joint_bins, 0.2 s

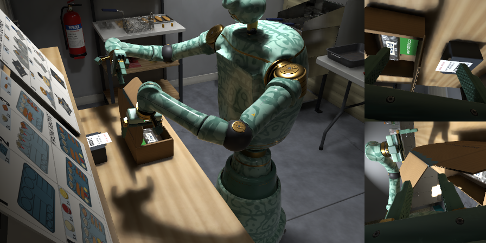R joints 51 53 -24 84 -83 99 -19, 521 -266 257, 9 95 -30, 17 -31 -93, 40. L joints 83 28 -66 87 -122 96 -67, 556 57 188, 8 -45 -89, 99 -2 10, 104. Torso joints 309. Base. Camera 827 1051 867, -34 -78 -53, -91 41 0

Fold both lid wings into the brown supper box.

156 127 103 113 107 155 72 94 128 128 128 128 128 128 128 241 128 128 128 128
